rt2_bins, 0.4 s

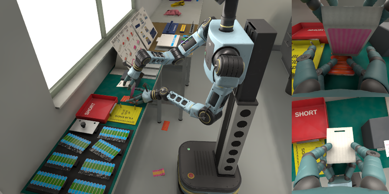R 557 -45 923, 45 -14 -88, -29 -96 0, 44, tips 18 -27 131, 19 33 133, -19 41 132, -19 -36 130. L 538 -28 829, 93 -20 -30, -21 -98 0, 112, tips 19 70 130, 19 -66 131, -19 -15 130, -19 24 130. Base. Camera 335 1083 1675, 9 -79 -60, -100 -8 -3

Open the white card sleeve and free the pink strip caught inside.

0 128 128 128 128 128 128 189 128 128 128 128 128 128 128 128 128 128 128 128 128 128 128 128 128 128 0 128 131 126 128 128 128 128 120 129 128 125 129 128 128 128
